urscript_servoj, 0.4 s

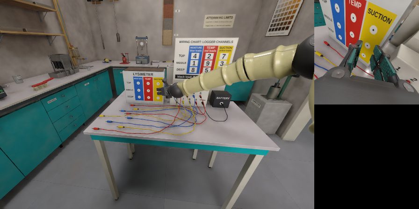R joints 130 17 42 95 22 21 118, 960 63 995, 82 45 -35, 48 -88 0, 33. Torso joints 442. Base. Camera 141 8 1318, 88 9 -47, 10 -99 0
servoj([2.2677, 0.2999, 0.7395, 1.6597, 0.3772, 0.3681, 2.0643])
rq_move(180)
set_torso([0.442])
set_base([0.000, 0.000, 0.0000])

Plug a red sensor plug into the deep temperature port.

servoj([2.0349, 0.2636, 0.9794, 1.3844, 0.1702, -0.1175, 1.9135])
rq_move(166)
